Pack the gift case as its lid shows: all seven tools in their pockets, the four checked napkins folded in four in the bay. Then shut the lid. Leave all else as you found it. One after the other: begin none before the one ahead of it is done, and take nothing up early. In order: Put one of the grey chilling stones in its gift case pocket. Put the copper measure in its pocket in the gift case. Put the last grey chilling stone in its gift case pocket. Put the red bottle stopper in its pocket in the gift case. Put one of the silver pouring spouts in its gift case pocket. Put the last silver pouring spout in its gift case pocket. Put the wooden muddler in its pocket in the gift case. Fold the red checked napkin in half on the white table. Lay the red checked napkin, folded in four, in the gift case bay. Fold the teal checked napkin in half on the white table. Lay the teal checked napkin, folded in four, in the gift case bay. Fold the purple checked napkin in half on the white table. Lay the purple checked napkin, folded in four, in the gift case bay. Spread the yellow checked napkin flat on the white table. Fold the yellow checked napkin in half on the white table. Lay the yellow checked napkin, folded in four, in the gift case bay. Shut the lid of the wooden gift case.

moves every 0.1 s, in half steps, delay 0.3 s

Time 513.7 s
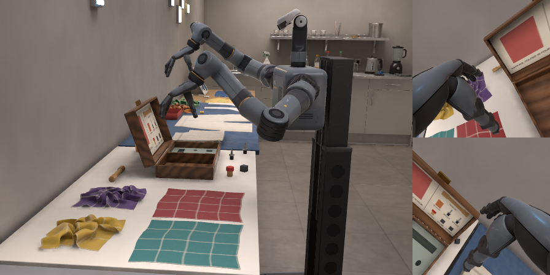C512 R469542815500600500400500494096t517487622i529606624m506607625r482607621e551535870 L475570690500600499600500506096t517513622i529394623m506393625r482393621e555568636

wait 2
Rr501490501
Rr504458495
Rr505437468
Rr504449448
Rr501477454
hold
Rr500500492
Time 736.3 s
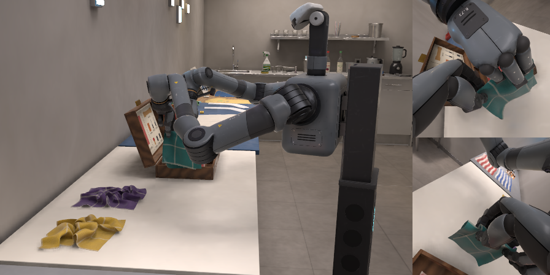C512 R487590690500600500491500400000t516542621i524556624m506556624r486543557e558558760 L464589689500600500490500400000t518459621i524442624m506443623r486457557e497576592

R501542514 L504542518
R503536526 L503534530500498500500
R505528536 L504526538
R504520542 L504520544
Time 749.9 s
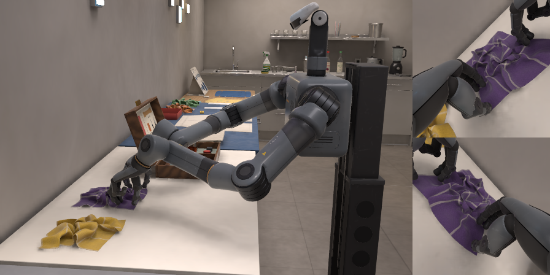C512 R438633669500600500402500481035t516521623i526573625m506573624r487540567e528578736 L435632623500600500597500474035t517479624i526427625m506427625r487460567e532594564

L500504500
Rt501499501
Rt501502501i500497500m500498500 Lt500496500i500503500m500503500
Rt501504500i499495500m500495500 Lt500494500i499506500m500505500
Rt501505500i500495500
Rt500505500i499495500m500495500 Lt500495500i499506500m500505500
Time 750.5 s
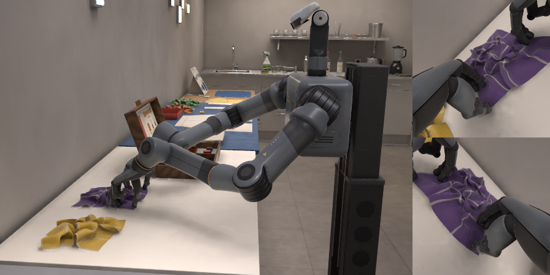C512 R438633669500600500402500481035t516521623i526573625m506573624r487540567e528579735 L435633623500600500597500474035t517479624i526427625m506427624r487460567e532594565

Rt500504500i499495500m500495500 Lt500495500i499506500m500505500
Rt500504500i499494500m500495500 Lt500495500i499506500m500505500
Rt500504500i499494500m500495500 Lt500494500i499506500m500505500
Rt500505500i499494500m500495500 Lt500494500i499506500m500505500
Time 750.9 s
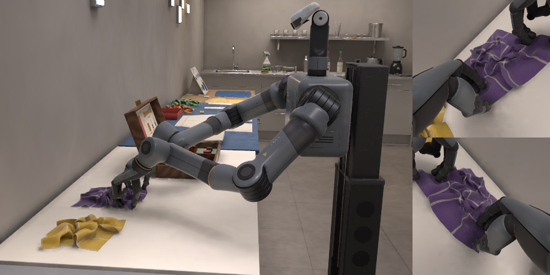C512 R438633669500600500402500481026t517525624i525567625m506567624r487540567e528579735 L435632623500600500597500474025t516475624i525434625m506433624r487460567e532594565

Rt500505500i499494500m500495500 Lt501494500i499507500m500505500
Rt500505500i499494500m500495500 Lt501493499i499507499m500505500
Rt501505500i499494500m500495500 Lt500493499i499507499m500505500
Rt501505500i499493500m500495500 Lt500494500i499506499m500505500
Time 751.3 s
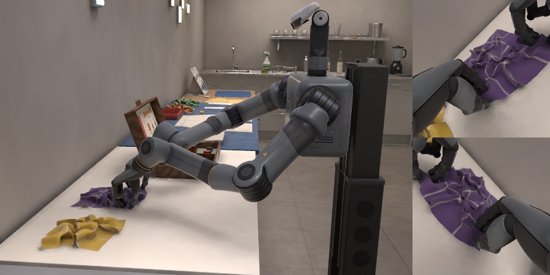C512 R438633669500600500402500481013t516530624i525559625m506560625r487540567e528579735 L435632623500600500597500474011t516469624i524442625m506440625r487460567e532594565

Rt500505500i499493499m500495500 Lt500495500i500505499m500505500
Rt500506500m500495500 Lt500499500m500506500
Rt500506500m500495500 Lt500499499m500506499
Rt500504499i500497499m500499499 Lt500495499i500502500m500502499
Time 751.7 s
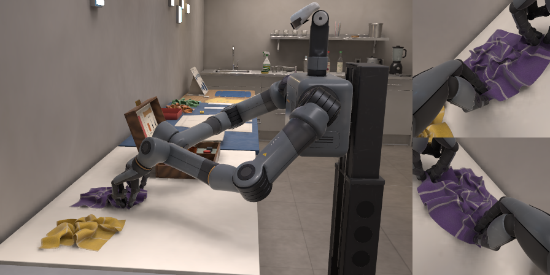C512 R438633669500600500402500481003t517534624i524553625m506555625r487540567e528579735 L435632623499600500597500474001t517464624i524448625m506445625r487460567e532594565

Rt502514495i499492497m500494497r500500499 Lt501485496i500505498m500504497r500500499
Rt503524491i499487495m500489494r500500497 Lt503475491i499510496m500508495r500500497
Rt504530487i499483493m500487493 Lt504470487i499514494m500512493
R500506500500500498500r500500497 Lr500500497
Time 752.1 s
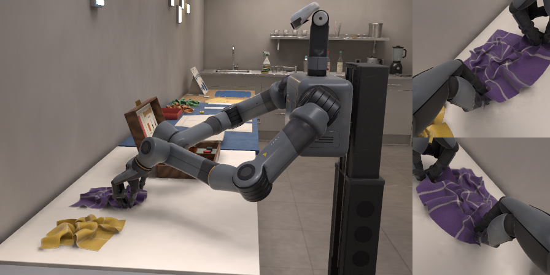C512 R438633669499600500402499481000t516536625i524551625m506551625r487540567e528579735 L435632623499600500597501474000t517465624i524450625m506449625r487460567e532594565

Rr500500497 Lr500500497
R500506502r500500497 Lr500500497
Rr500500497 Lr500500497
R500504502r500500497 L500502500r500500497
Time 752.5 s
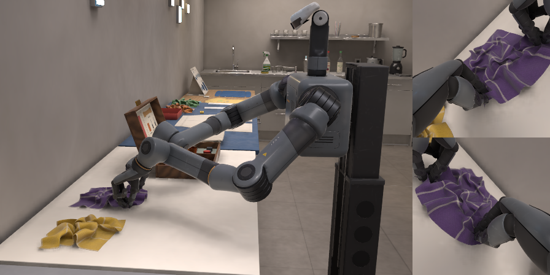C512 R438633669500600500402500481000t516539624i524550625m506549624r487540563e528579735 L435632623500600500597500474000t517462624i524448625m506452623r487460563e532594565

R500496502 L500494500
R500484502r500501498 L500482500r500499498
R504468504500504500500r500501498 L502468498t503472488r500499498
R509458505500506500500 L505458493500498500500
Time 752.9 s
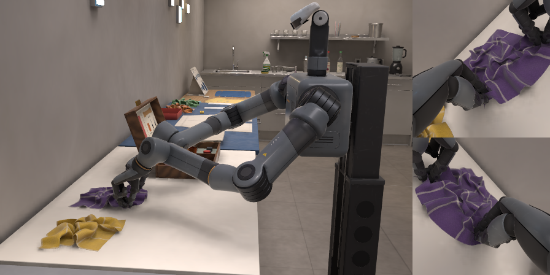C512 R438633669500600500402500481000t516539624i524550625m506549624r487541560e528579735 L435632623500600500597500474000t517462624i524448625m506452623r487460560e532594565

R513456507500510500500r500501499 L509456489500494500500r500499499
R515458511500512500500 L513458487500492498500
R515460513500514500500r500501499 L515460485500494498500r500498499e500488482
R515460513500514500500 L515460485500494500500i499516493
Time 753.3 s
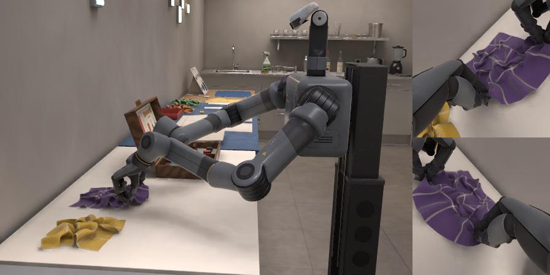C512 R439626670500600500401500484000t516539624i524549625m506549624r487542557e528576738 L436625623500600500597500475000t517462624i524448625m506452623r487459557e532593563

R517460512500514500500 L515460485500494500500
R517462512500514498500e501484512 L515462487500494500500
R515464511500512498500e499482510 L513462489500494500500
R513466511500512500500 L511466489500494498500
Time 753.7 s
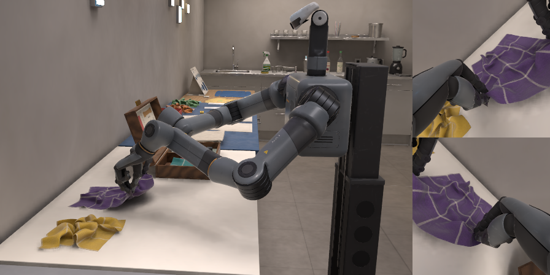C512 R442619672500600500400500493000t516539624i524549625m506548624r486543556e529575740 L438618620500600500598500480000t517462624i524448625m506452623r486457556e532591560

R511474507502510500500 L509474491500494498500
R507482505502506500500 L505482493
R504490502 L502492496
hold
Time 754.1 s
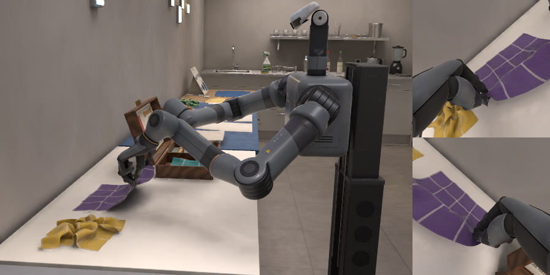C512 R445611674500600499400500502000t516539624i524549625m506548624r486543556e529572743 L441610617500600500599500484000t517462624i524448625m506452623r486457556e533590558

L500500500
hold
R500500500
hold
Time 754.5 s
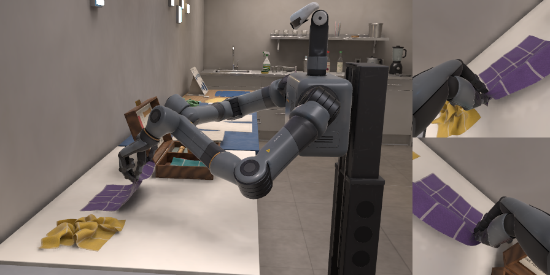C512 R447608675500600500400500505000t516539624i524549625m506548624r486543556e529571743 L442608616500600500599500486000t517462624i524448625m506452623r486457556e532589557

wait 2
R508488501 L508488499
R516476500 L516476496
R526464501 L525462494
R532456501500502498500 L531454493
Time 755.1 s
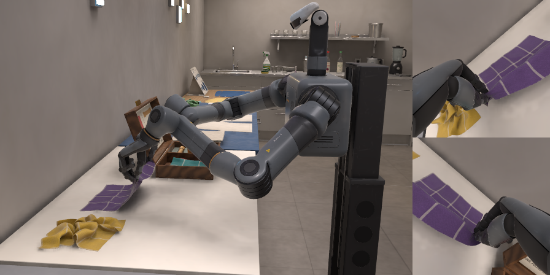C512 R447608675500600500400500505000t516539624i524549625m506548624r486543556e529571743 L442607616500600500599500486000t517462624i524448625m506452623r486457556e532589557

R532452501 L533450493
R532450501500500500500 L531452493
R532452501 L531452493
R534452501e503478514 L534452495
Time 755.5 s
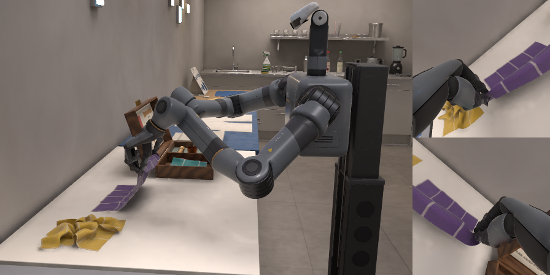C512 R452600675500600500400500506000t516539624i524549625m506548624r486543556e530569745 L448599615500600500599500486000t517462624i524448625m506452623r486457556e533589555

R536454499e503478514 L536454495
R538456500 L538456494
R542458498 L542458494
R544460498 L544460494
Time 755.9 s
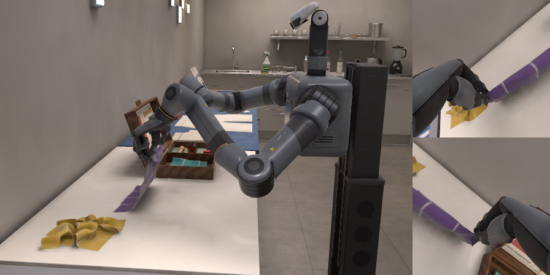C512 R459590675499600500400499505000t516539624i524549625m506548624r486543556e531566748 L455589614500600500599500486000t517462624i524448625m506452623r486457556e533587553

R544462498 L544462494
R546464496 L546464496e500478478
R546464496 L546466496498500500500e502460462
R546466496 L546466496e504450457
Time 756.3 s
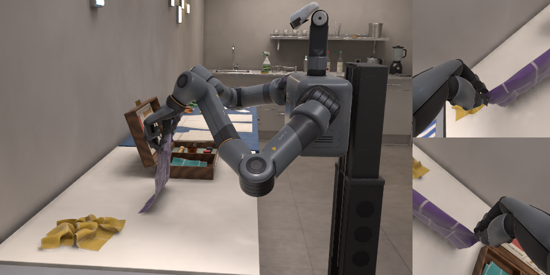C512 R468581675499600500400499505000t516539624i524549625m506548624r486543556e532562750 L464580613500600501599500486000t517462624i524448625m506452623r486457556e534586551

R542468496 L544468496500500498500e506450461
R538472498 L538470496e507456465
R530478499 L530478497e506466475
R520484498 L520484498e504478483
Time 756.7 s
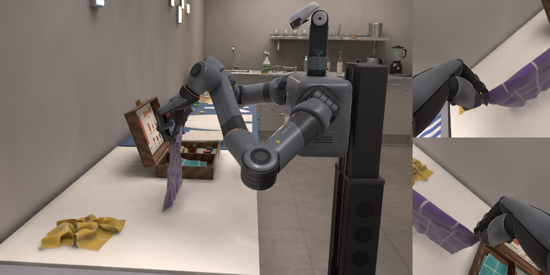C512 R478573674499600500400499505000t516539624i524549625m506548624r486543556e533560752 L473573612499600500599501486000t517462624i524448625m506452623r486457556e535579544

R510492499 L510492497e503488492
hold
L500500500
hold
